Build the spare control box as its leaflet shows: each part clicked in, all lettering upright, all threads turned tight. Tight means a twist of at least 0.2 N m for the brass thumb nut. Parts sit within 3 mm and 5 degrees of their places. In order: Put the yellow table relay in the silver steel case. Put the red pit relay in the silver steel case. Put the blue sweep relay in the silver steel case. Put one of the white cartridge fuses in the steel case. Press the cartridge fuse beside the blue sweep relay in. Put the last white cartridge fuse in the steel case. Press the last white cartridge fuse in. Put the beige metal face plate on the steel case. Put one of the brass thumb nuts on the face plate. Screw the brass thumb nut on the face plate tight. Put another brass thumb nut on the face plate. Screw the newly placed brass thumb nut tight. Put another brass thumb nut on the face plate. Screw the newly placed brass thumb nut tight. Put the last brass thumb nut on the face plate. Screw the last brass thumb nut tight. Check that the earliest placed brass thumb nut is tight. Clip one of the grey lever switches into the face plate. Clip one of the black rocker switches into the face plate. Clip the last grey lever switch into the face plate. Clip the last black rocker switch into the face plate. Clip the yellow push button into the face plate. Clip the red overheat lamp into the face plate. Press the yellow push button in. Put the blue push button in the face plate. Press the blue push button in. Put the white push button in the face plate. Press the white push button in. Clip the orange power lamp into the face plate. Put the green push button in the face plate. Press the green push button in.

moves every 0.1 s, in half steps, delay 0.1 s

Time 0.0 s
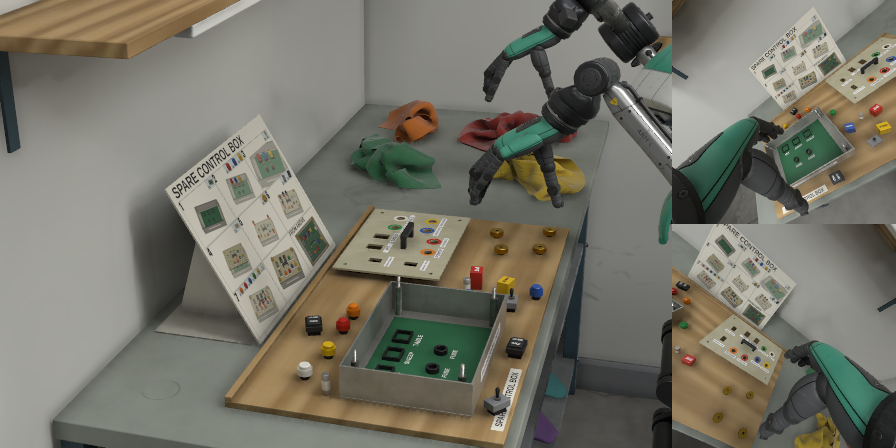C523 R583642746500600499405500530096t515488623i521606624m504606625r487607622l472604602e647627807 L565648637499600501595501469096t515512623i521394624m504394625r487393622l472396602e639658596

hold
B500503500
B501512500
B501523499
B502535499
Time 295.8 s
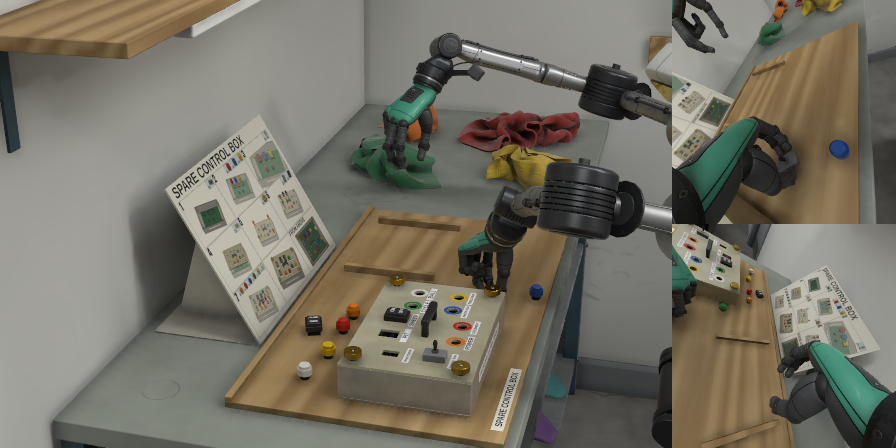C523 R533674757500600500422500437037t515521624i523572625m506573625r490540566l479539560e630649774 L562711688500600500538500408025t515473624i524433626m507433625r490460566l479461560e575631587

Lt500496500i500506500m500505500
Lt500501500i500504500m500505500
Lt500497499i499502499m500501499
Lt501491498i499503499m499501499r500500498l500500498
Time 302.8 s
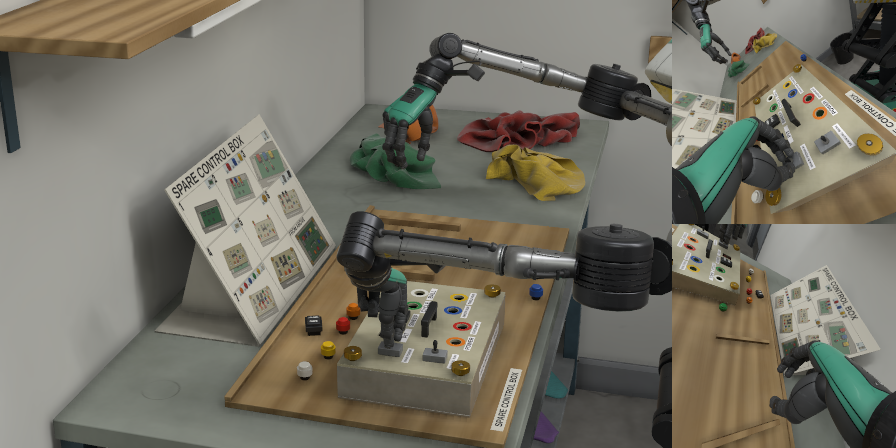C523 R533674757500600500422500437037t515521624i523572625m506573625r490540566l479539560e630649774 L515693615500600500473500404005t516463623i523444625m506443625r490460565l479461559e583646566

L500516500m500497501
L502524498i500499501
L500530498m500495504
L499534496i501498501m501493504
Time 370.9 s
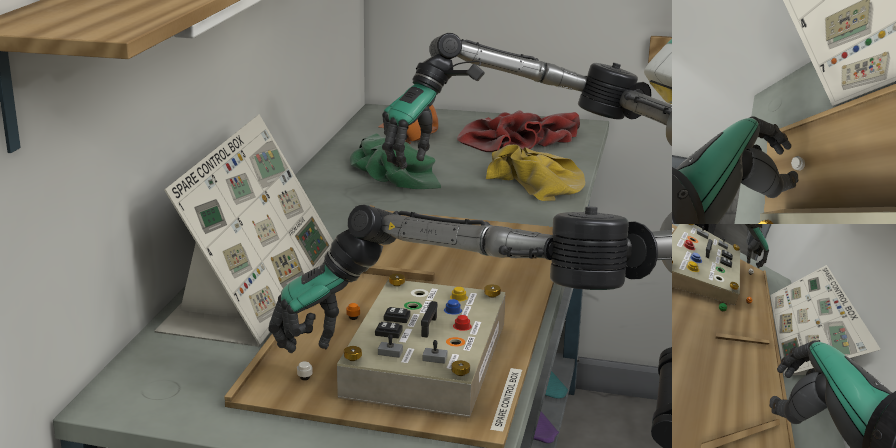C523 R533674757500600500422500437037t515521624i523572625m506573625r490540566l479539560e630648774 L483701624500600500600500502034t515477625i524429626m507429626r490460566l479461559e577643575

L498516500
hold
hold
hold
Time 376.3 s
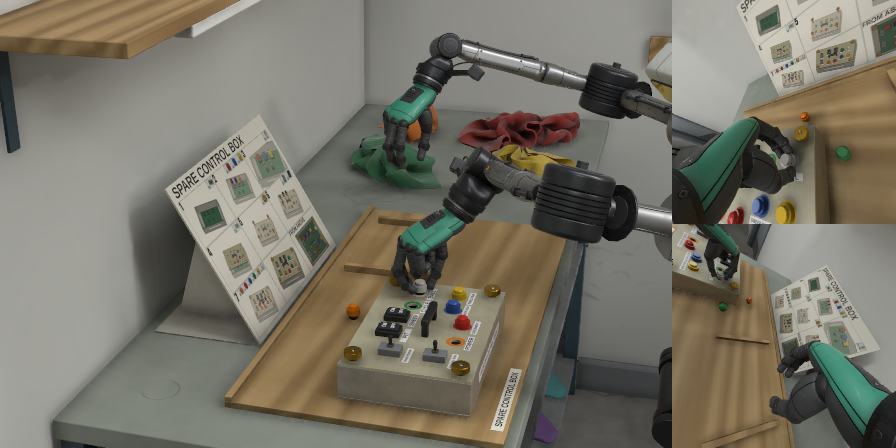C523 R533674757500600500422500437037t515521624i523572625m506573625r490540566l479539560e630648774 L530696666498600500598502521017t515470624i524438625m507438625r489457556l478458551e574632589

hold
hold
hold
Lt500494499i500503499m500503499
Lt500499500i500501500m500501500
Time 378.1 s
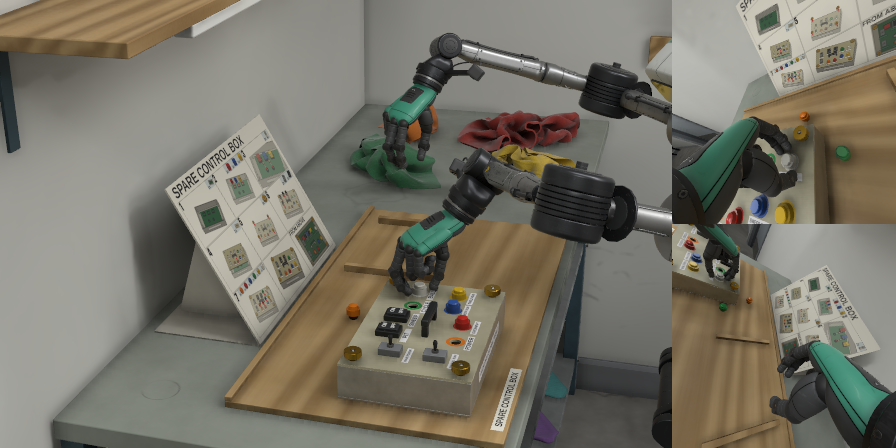C523 R533674757500600500422500437037t515521624i523572625m506573625r490540566l479539560e630648774 L530696666498600500598502521030t514476624i524431625m507430626r490459564l478460557e574632589

L500478498r500501501
L493474497
L487476496500500498500l500501501
L481484496
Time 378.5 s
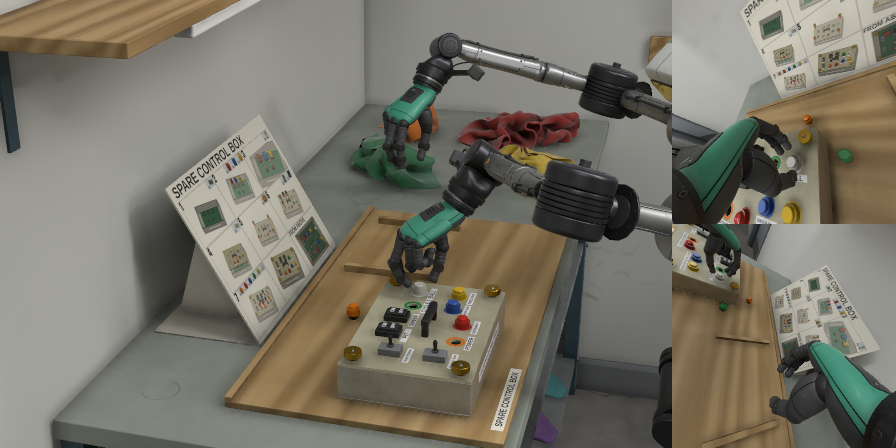C523 R533674757500600500422500437037t515521624i523572625m506573625r490540566l479539560e630648774 L529692666498600500598502521030t514476624i524431625m507430626r490460566l479460559e575631588

L477494496500500498500
L479500496
L487500498
L496500499
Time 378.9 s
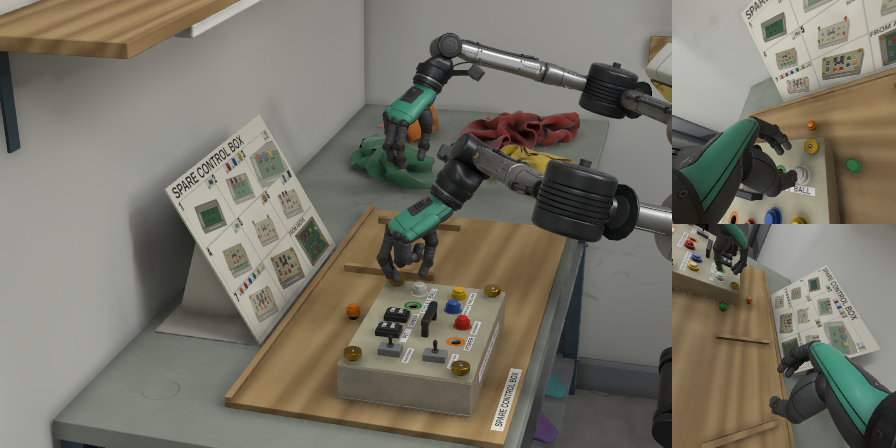C523 R533674757500600500422500437037t515521624i523572625m506573625r490540566l479539560e630648774 L525690665500600500598500521030t514476624i524431625m507430626r490460566l478461560e575632588

hold
hold
hold
L500504500
L500508500
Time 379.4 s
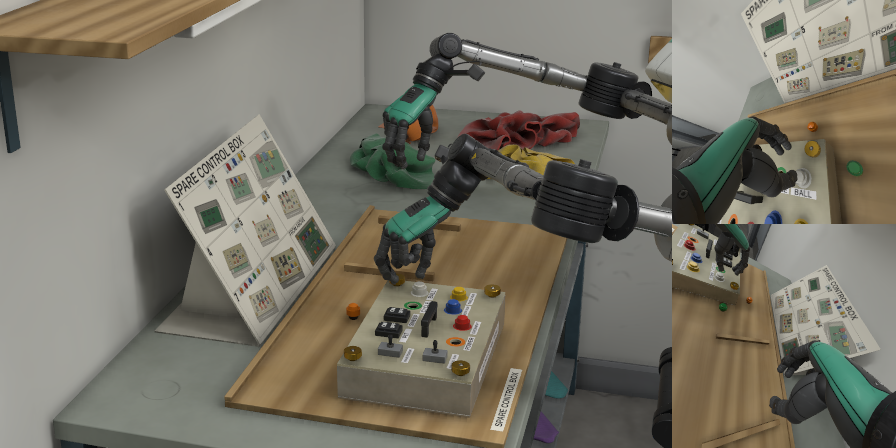C523 R533674757500600500422500437037t515521624i523572625m506573625r490540566l479539560e630648774 L524690665499600500598501521030t514476624i524431625m507430626r490460566l478461560e574632588

L500510500
L500508500
L500510500e500500500
L500514500e500496502
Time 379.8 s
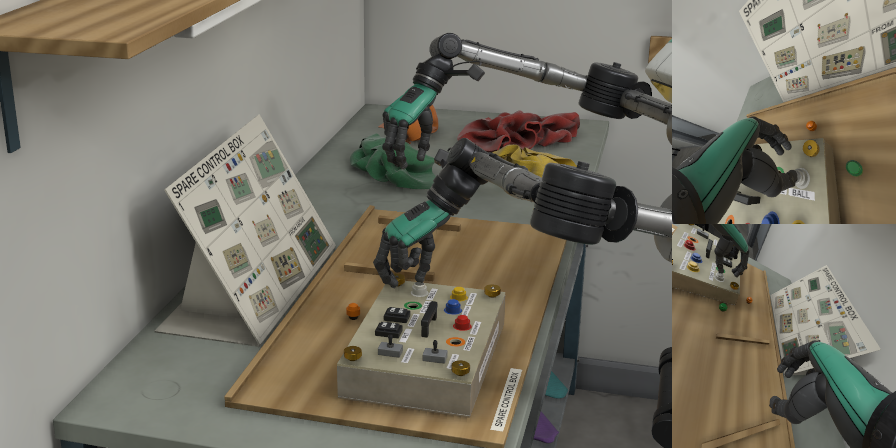C523 R533674757500600500422500437037t515521624i523572625m506573625r490540566l479539560e630648774 L524692665499600500598501521030t514476624i524431625m507430626r490460566l478461560e574633589

L500518498500500498500e498502502
L500524498t501500500
L500526498
hold
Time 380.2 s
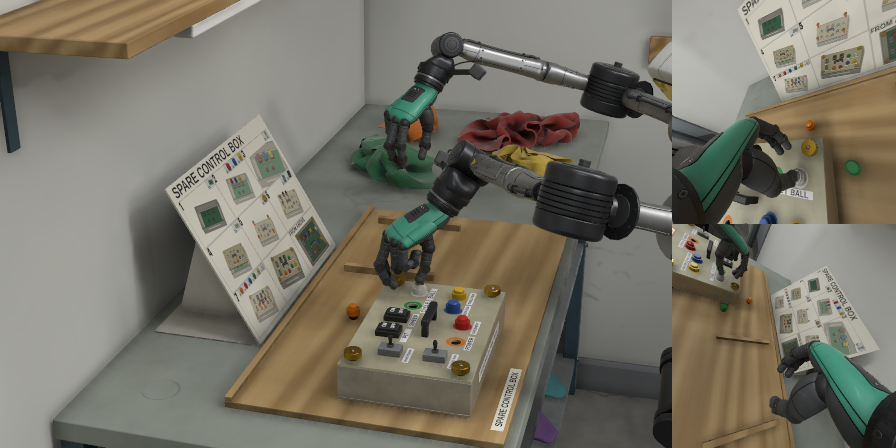C523 R534673757500600500422500437037t515521624i523572625m506573625r490540566l479539560e630648774 L524693665500600501598500520030t515475624i524431625m507430626r490460566l478461560e574632589

Lt501501501
hold
Lt502501501
L497530496
L499538496
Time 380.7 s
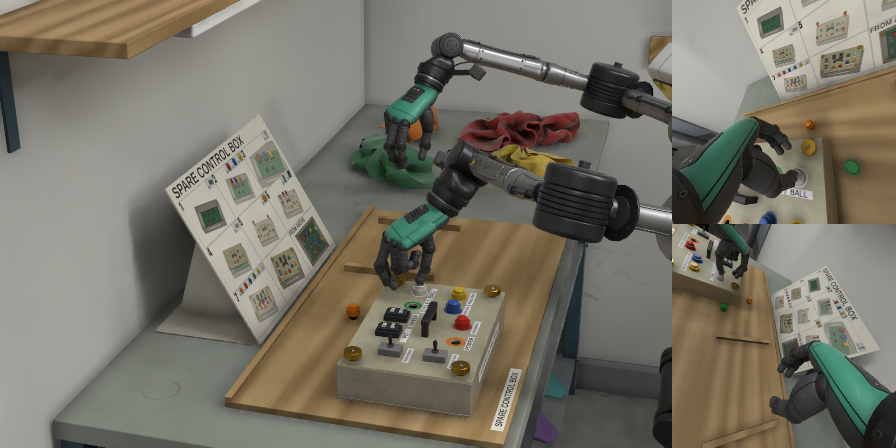C523 R534673757500600500422500437037t515521624i523572625m506573625r490540566l479539560e630648774 L524693665500600501598499520030t514475624i524431625m507430626r490460566l478461560e574632589

L499540496
L499538496t503501502
L497524496
L499508496
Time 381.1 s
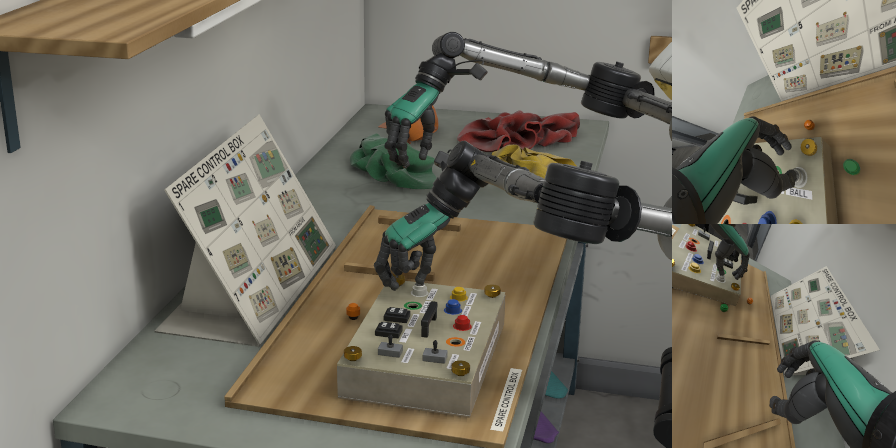C523 R534673757500600500422500437037t515521624i523572625m506573625r490540566l479539560e630648774 L524693665500600502598499520030t514475624i524431625m507430626r490460566l478461560e574633589

L500492498
L500476500t502502501
L502474502t501501500
Lt499500499
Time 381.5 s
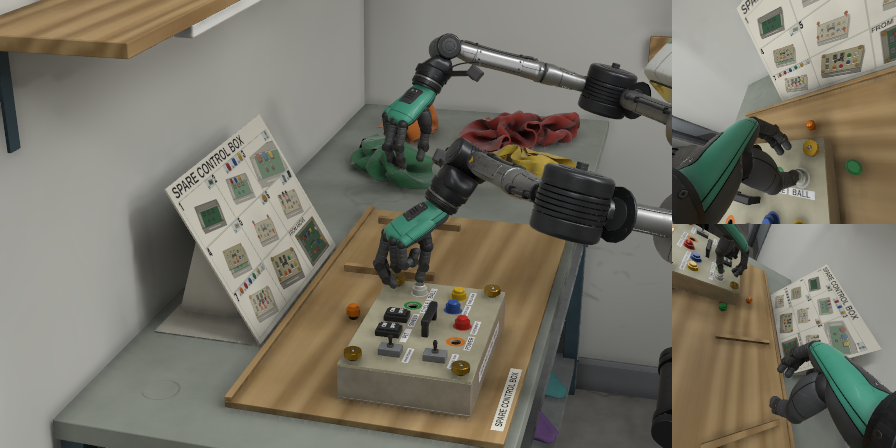C523 R533674757500600500422500437037t515521624i523572625m506573625r490540566l479539560e630648774 L524691665501600500598499520031t517476626i524431625m507430626r490460566l478461560e574632588

Lt498499499
hold
hold
hold
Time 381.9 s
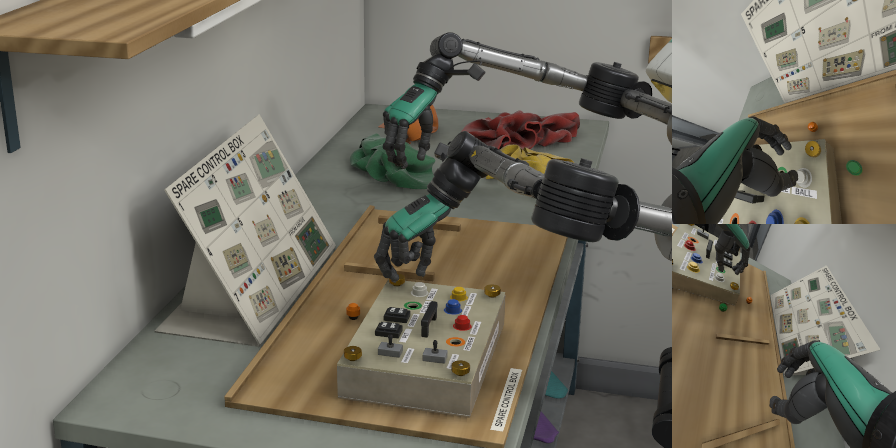C523 R533673757500600500422500437037t515521624i523572625m506573625r490540566l479539560e630648774 L524690665500600500598500520031t515476625i524431625m507430626r490460566l478461560e575631588

L493492504500498500500t500502500i499498500m500499500
L479486508500496500500
L455492519500490500500i500499500e489496539
L432504528500484500500e484498562
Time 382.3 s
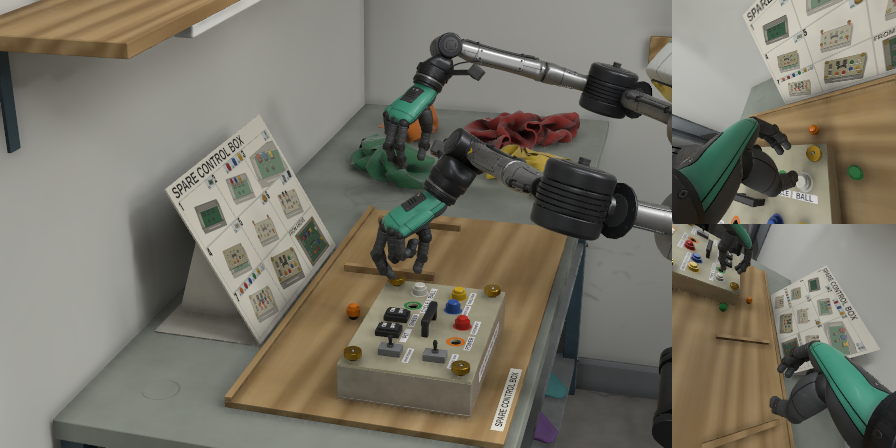C523 R533673757500600500422500437037t515521624i523572625m506573625r490540566l479539560e630648774 L522688666500600500598500522033t515477625i523429625m507430626r490460566l478461560e574631590

L419524534500482502500
L421542534500482502500
L445558523500486502500
L470560512
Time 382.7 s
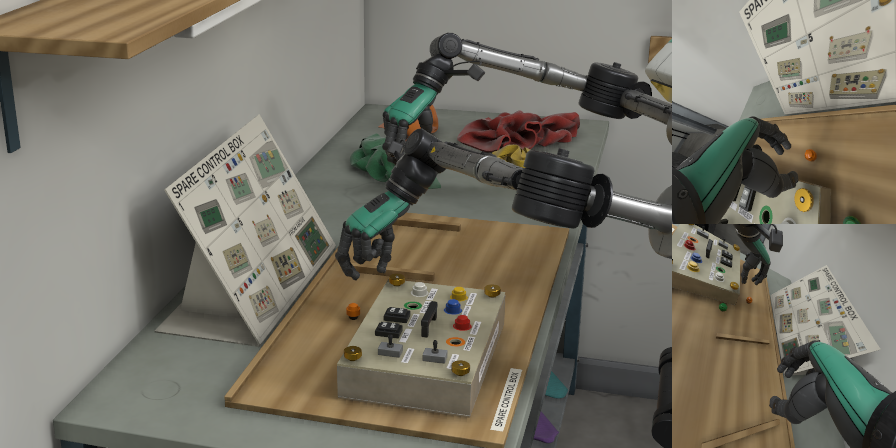C523 R533674757500600500422500437037t515521624i523572625m506573625r490540566l479539560e630648774 L507693672501600500594500534034t515478625i524429625m507429626r490460566l478461560e570634606

L488546502500498502500
L498530498
L502514500
hold
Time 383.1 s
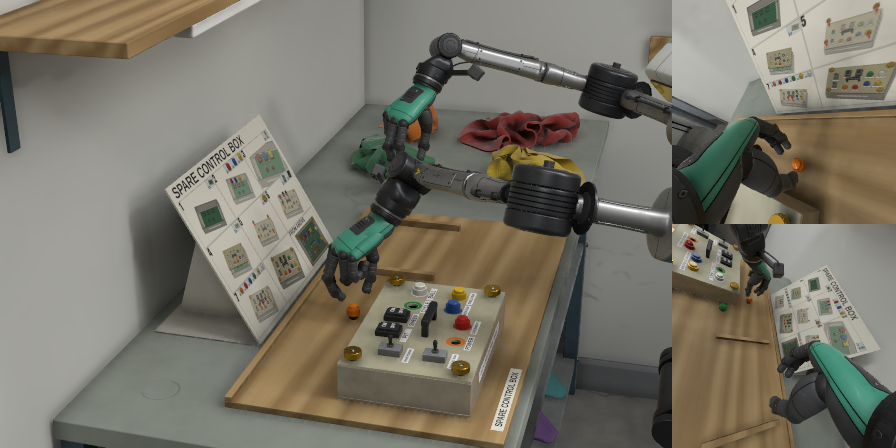C523 R533673757500600500422500437037t515521624i523572625m506573625r490540566l479539560e630648774 L502703674500600500593500537034t515478625i524429625m507429626r490460566l478461560e568640610

L500500500
hold
hold
L502508500
L502520502e499502506
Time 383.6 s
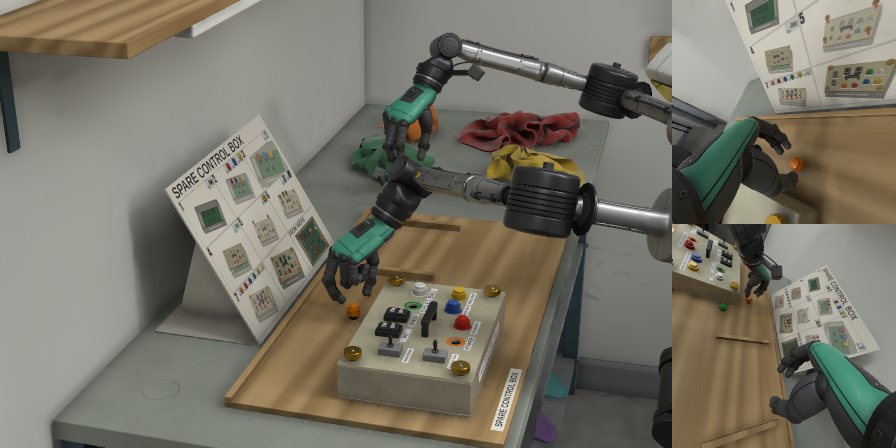C523 R533674757500600500422500437037t515521624i523572625m506573625r490540566l479539560e630648774 L502703674500600500593500537034t515478625i524429625m507429626r490460566l478461560e568640610

L502528500
L502526502
L502524500
L500516500
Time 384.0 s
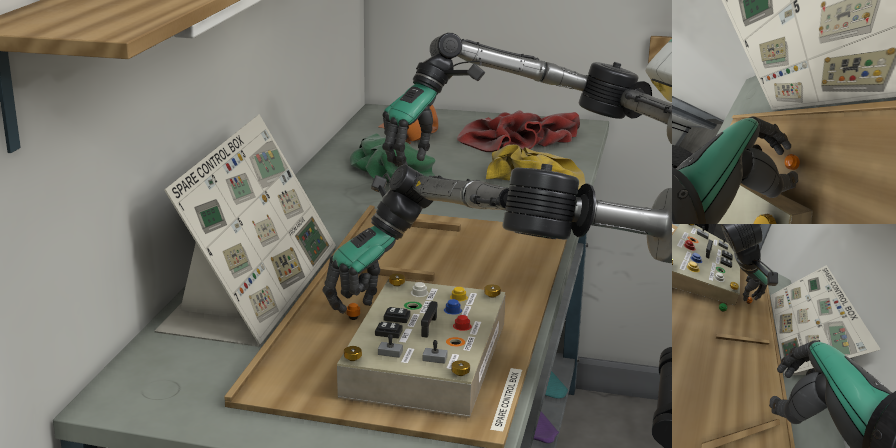C523 R533674757500600500422500437037t515521624i523572625m506573625r490540566l479539560e630648774 L503708674500600500593500537034t515478625i524429625m507429626r490460566l478461560e568642611

hold
hold
hold
hold
Lt500496500i500503500m500504500
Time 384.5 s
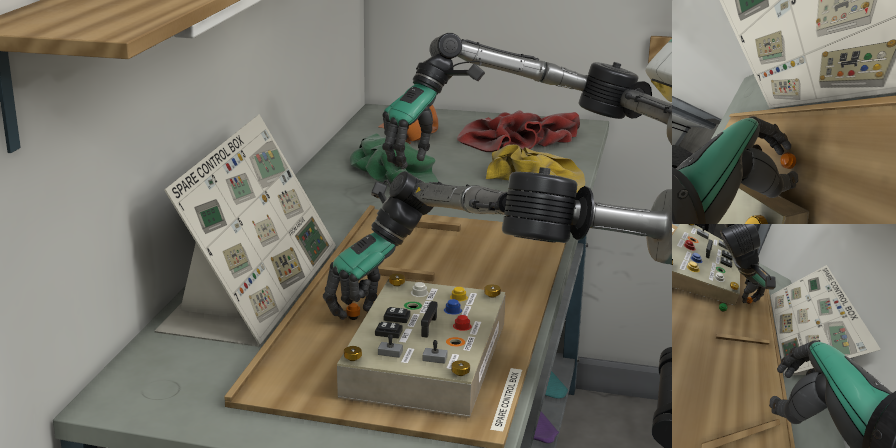C523 R533674757500600500422500437037t515521624i523572625m506573625r490540566l479539560e630648774 L503711674500600500593500537034t515478625i524429625m507429626r490460566l478461560e568643611

Lt500493500i500505500m500506500
Li500505500m500506500
Lt500494500i500506500m500506500
Lt500495500i500506500m500506500
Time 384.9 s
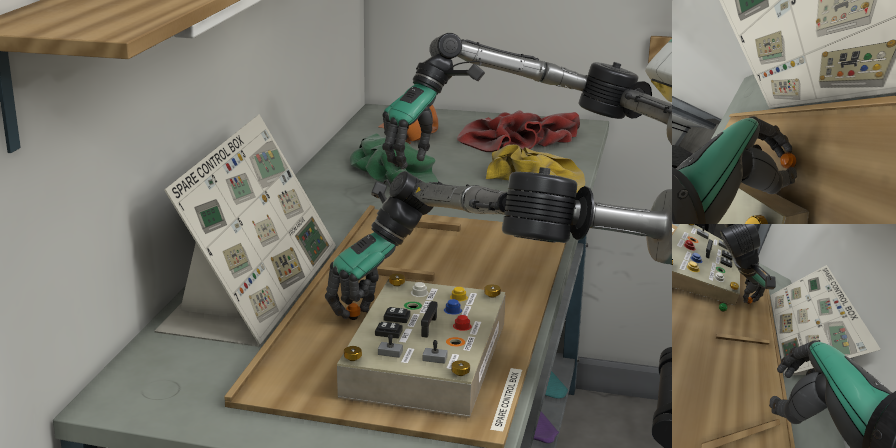C523 R533674757500600500422500437037t515521624i523572625m506573625r490540566l479539560e630648774 L503711674500600500593500537022t515471625i524434626m507435626r490460566l478461560e568643611

Lt500500499i500506500m500502500
Lt500497499i499501500m499503499
Lt501491498i499502499m499504498r500500499l501500499
Lt501486496i499503498m500506497r500500497l501500497
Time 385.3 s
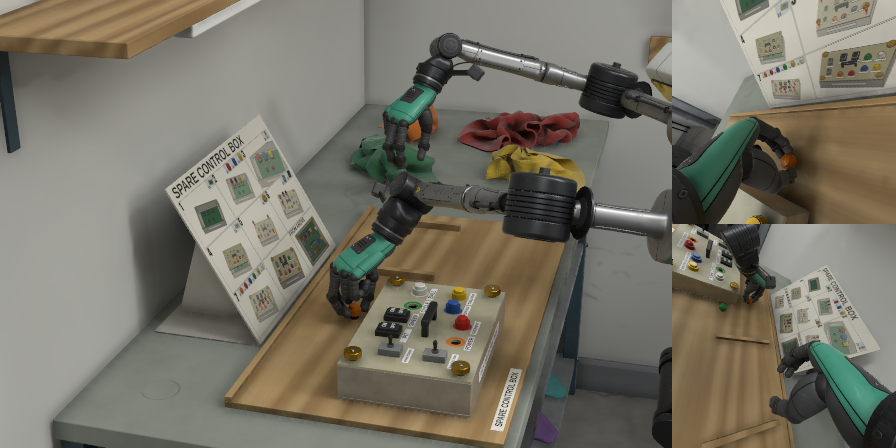C523 R533674757500600500422500437037t515521624i523572625m506573625r490540566l479539560e630648774 L503710674500600500593500537019t515471625i524438626m506438626r490460566l478461560e568643611

Lt501489498m500505498
L500498500t500491498r500500497l501500497
L500486500r500500497l501499497
L502470498
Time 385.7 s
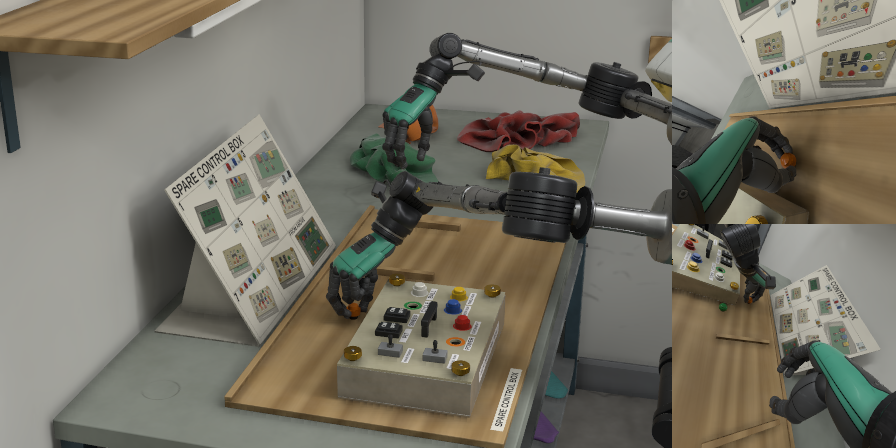C523 R533674757500600500422500437037t515521624i523572625m506573625r490540566l479539560e630648774 L503710674500600500593500537018t515470625i524437625m506438626r490460562l479461556e568643611

L506444491r500500497l500500498
L515424481r500499497l500500498e509462474
L529418462e517452450
L546424442
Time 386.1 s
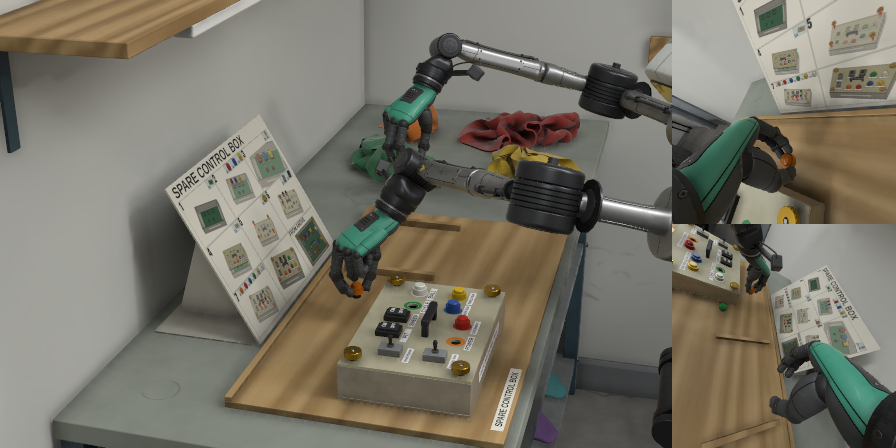C523 R533674757500600500422500437037t515521624i523572625m506573625r490540566l479539560e630648774 L505698671499600500593501537017t515470625i524437625m506438626r490460559l479460553e569637607

L555434428t500489497i499505499m500506498r500499498l500499499
R502500498 L563452418t500488497
L567464415t501487496m500507497l500499499
L566474413r500499499l500499499e547494407
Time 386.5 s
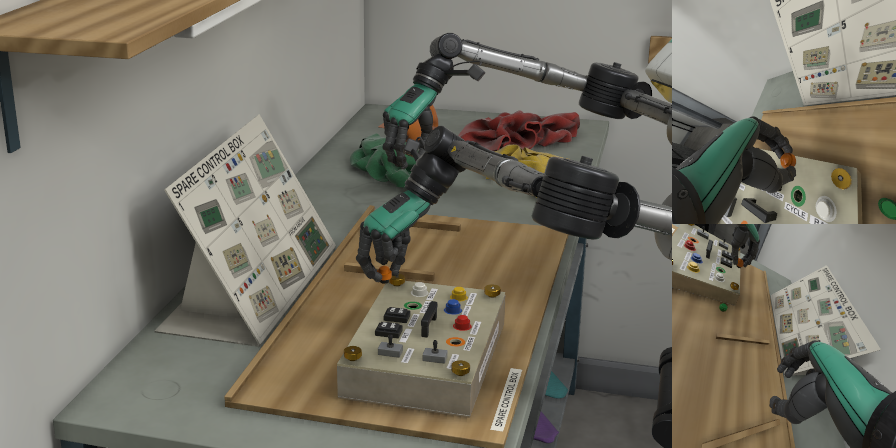C523 R533674757500600500422500437037t515521624i523572625m506573625r490540566l479539560e630648774 L517685655499600500593501537017t515469625i524437625m506437626r490459557l478459552e575631589

L568482411i499506498
L570492411r499499499
L568504411
L565518416
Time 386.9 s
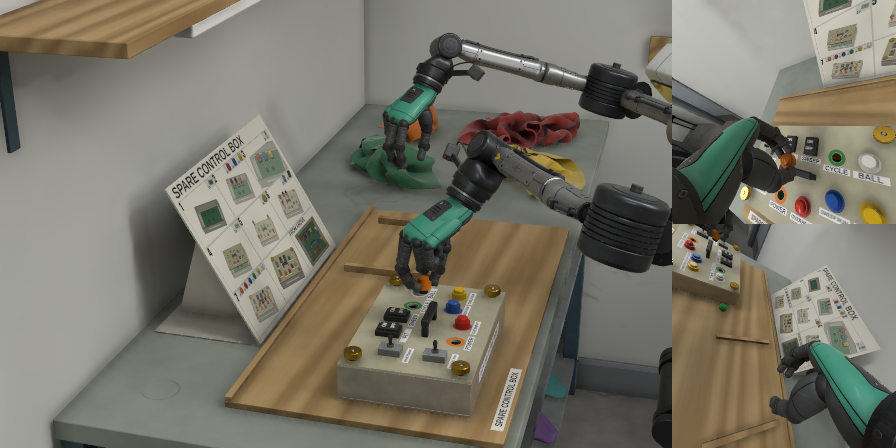C523 R533674757500600500422500437037t515521624i523572625m506573625r490540566l479539560e630648774 L531682636499600501593501537017t515469624i524438625m507438626r490458556l478458551e586633568

L550534435
L535544458
L517540480
L505528493
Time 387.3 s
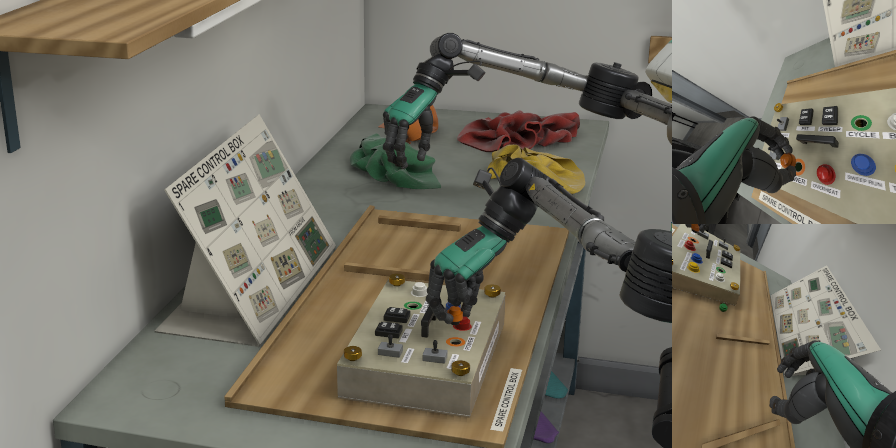C523 R533674757500600500422500437037t515521624i523572625m506573625r490540566l479539560e630648774 L541689624499600500593501537017t515469624i524438625m507438626r489458556l478458551e596643554

L502516498
hold
hold
hold
L500504500
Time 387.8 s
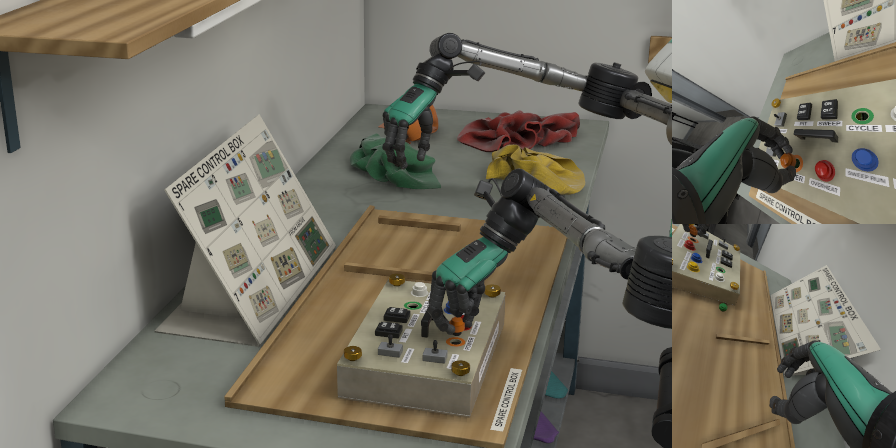C523 R533674757500600500422500437037t515521624i523572625m506573625r490540566l479539560e630648774 L541692623500600500593500537017t515469624i524438625m507438626r489458556l478458551e597644553

L500508498
L500510498
L500510500
L500508500
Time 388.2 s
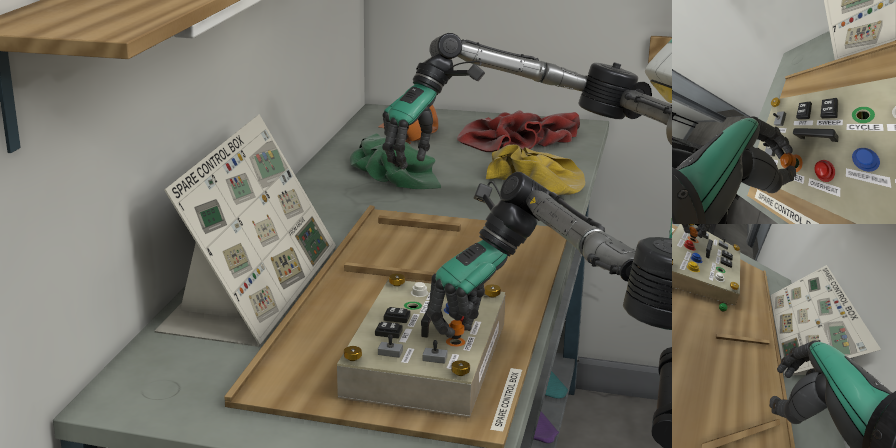C523 R533674757500600500422500437037t515521624i523572625m506573625r490540566l479539560e630648774 L541694623500600500593500537017t515469624i524438625m507438626r489458556l478458551e597645553

L500506500
L500508500
L502510500e499496504
L502508500
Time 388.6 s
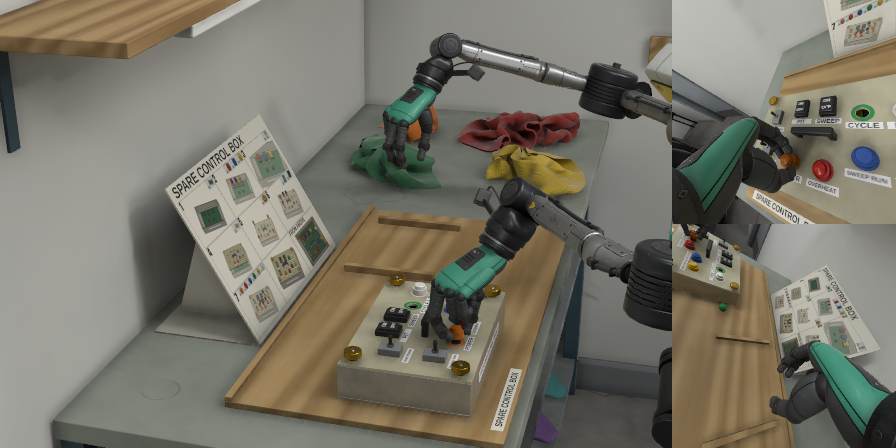C523 R533674757500600500422500437037t515521624i523572625m506573625r490540566l479539560e630648774 L540696623500600500593500537017t515469624i524438625m507438626r489458556l478458551e597645553

L500504500
hold
hold
hold
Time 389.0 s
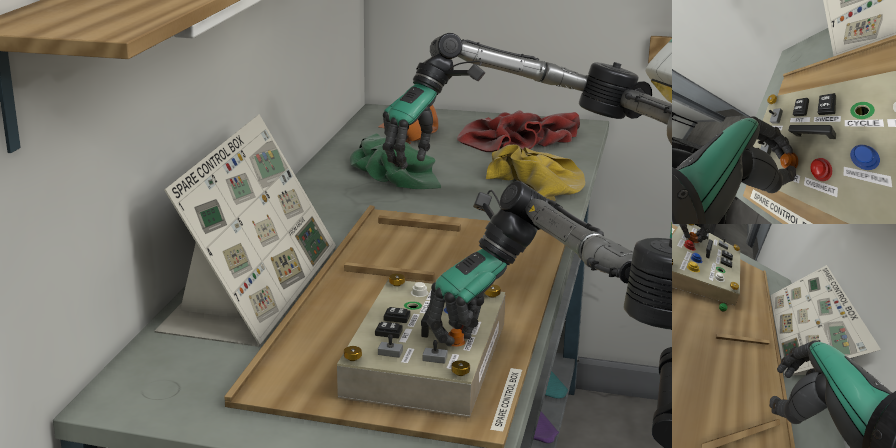C523 R533674757500600500422500437037t515521624i523572625m506573625r490540566l479539560e630648774 L540697623500600500593500537017t515469624i524438625m507438626r489458556l478458551e597645553

Lt500494499i500503500m500503499
L502496500t501500500i500501500m500501500
Lt500501500i500499500m500499500
L500496500t500501500i500498500m500498500
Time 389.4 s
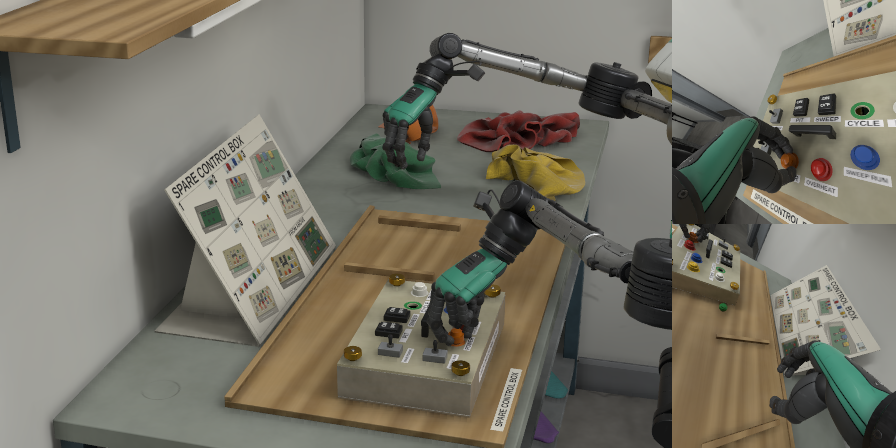C523 R533674757500600500422500437037t515521624i523572625m506573625r490540566l479539560e630648774 L540697623500600500593501537019t515471625i524437626m507437626r489458556l478458551e597645553

L500490500t500501500i500497500m500497500
L500480500t500502500i500497500m500497500
L500474500t500504500i500496500m500496500r500500503l500501501
L502472500r500501504l501503503
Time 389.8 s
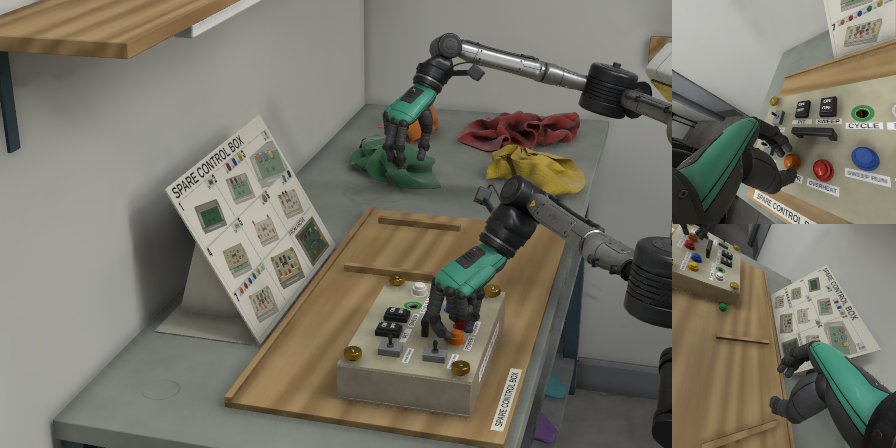C523 R533674757500600500422500437037t515521624i523572625m506573625r490540566l479539560e630648774 L540694623500600500593500537024t515473625i524434626m507434626r489458556l478458551e597644553

L502478502r500502508l501502505
L500488502m500500499l501501503
L500496500l500500502
Lr500500502l500500502
